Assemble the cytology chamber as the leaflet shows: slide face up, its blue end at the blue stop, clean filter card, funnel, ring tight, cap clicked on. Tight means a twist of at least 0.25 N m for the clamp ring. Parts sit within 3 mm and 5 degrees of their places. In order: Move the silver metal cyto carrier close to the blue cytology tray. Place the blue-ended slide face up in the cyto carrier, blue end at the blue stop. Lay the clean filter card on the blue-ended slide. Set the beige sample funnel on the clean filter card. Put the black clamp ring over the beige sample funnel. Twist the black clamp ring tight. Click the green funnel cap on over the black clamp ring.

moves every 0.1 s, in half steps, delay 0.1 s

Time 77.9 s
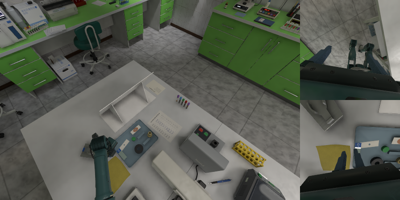C555 R448694290500600500548500588024e465640217 L268637245500600500599500511110e214612201

R500500500500506500540
R503500501500516500540
R508500502500536500540
R511500503500556500540
R514502503500574500540
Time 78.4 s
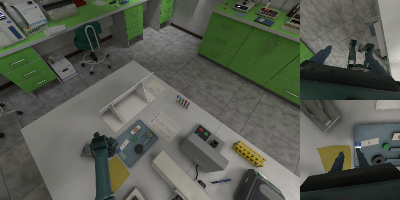C555 R449694290500600500560500580043e465640217 L268637245500600500599500511110e214612201

R515502502500584500500
R518500503500588500500
R518500503500588500500
R517500504500588500500
R517500504500588500500e498492501
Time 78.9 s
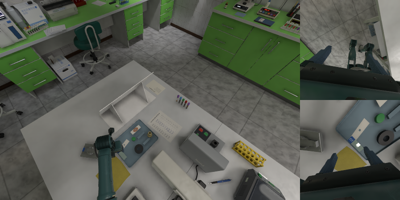C555 R453694291500600500599500517083e466641217 L268637245500600500599500511110e214612201

R517500504500588500500
R517500504502586499500
R513502501499568498500
R510502501500548500500
R506500501500530500500
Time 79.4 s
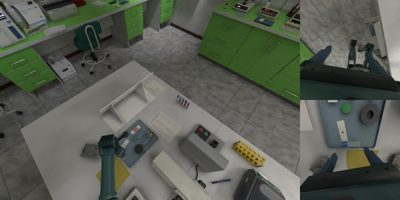C555 R457694292500600500580500440083e465640217 L268637245500600500599500511110e214612201

R503500501500516500500
R500500500500506500500
R500500500500502500500
hold
hold
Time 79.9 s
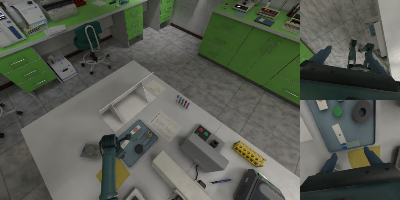C555 R458694292500600500573500431083e465640217 L268637245500600500599500511110e214612201

R502500499500492500460
R503500498500482500460
R505500497500462500460
R506500494500442500462
R509500492500424500500
